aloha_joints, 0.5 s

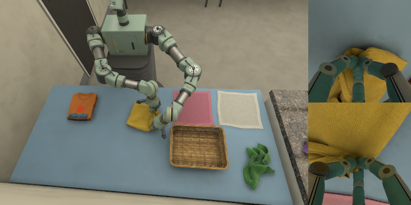R joints 91 -18 -99 64 -113 95 68, 448 207 838, 0 4 -100, -97 26 1, 3, tips 0 -14 145, 6 0 147, -8 2 146. L joints 84 41 -92 71 -89 82 -45, 591 208 839, 0 -50 -87, 71 -61 35, 0, tips 0 6 148, 8 -6 148, -2 -4 143. Torso joints 285. Base. Camera 968 315 1835, -49 -10 -87, -8 99 -7
[1.474, 0.723, -1.603, 1.247, -1.548, 1.433, -0.782, 0.00, 0.000, 0.006, 0.148, 0.008, -0.006, 0.148, -0.002, -0.004, 0.143, 1.596, -0.322, -1.732, 1.124, -1.977, 1.666, 1.194, 0.02, 0.000, -0.014, 0.145, 0.006, 0.000, 0.147, -0.008, 0.002, 0.146, 0.285, 0.000, 0.000, 0.000]

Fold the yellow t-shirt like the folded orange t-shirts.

[1.518, 0.702, -1.654, 1.273, -1.620, 1.454, -0.719, 0.24, 0.000, 0.025, 0.146, 0.021, -0.012, 0.147, -0.023, -0.013, 0.147, 1.583, -0.290, -1.713, 1.184, -2.002, 1.621, 1.247, 0.26, 0.000, -0.026, 0.147, 0.022, 0.014, 0.147, -0.023, 0.013, 0.147, 0.285, 0.000, 0.000, 0.000]
